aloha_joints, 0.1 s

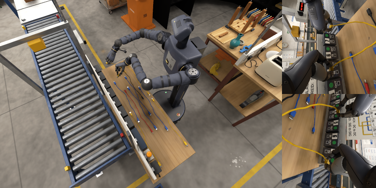R joints 28 64 -26 101 73 -45 -61, 600 -373 145, 60 -25 -76, 40 92 1, 3, tips 15 35 124, 16 60 126, 7 45 63, -11 43 56, -22 42 51. L joints 84 -10 -93 83 31 -85 37, 546 -164 179, 48 42 -77, -69 73 -3, 4, tips 13 -31 125, 17 -56 126, 7 -45 62, -10 -43 56, -22 -42 51. Torso joints 768. Base. Camera 629 674 1227, -16 -46 -87, -93 37 -2
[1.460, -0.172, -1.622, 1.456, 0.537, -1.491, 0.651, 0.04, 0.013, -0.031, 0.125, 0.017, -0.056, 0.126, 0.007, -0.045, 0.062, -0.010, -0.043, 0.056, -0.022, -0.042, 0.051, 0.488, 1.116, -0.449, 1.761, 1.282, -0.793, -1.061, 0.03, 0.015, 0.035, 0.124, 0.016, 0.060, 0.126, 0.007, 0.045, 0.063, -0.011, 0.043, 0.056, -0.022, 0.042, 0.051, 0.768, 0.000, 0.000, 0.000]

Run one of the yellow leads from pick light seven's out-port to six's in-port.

[1.408, -0.184, -1.630, 1.385, 0.491, -1.323, 0.551, 0.00, 0.017, -0.051, 0.119, 0.019, -0.040, 0.120, 0.007, -0.045, 0.062, -0.010, -0.042, 0.056, -0.021, -0.041, 0.051, 0.514, 1.080, -0.453, 1.634, 1.536, -0.839, -1.420, 0.00, 0.017, 0.051, 0.118, 0.019, 0.043, 0.120, 0.007, 0.044, 0.063, -0.011, 0.043, 0.056, -0.022, 0.042, 0.051, 0.767, 0.000, 0.000, 0.000]
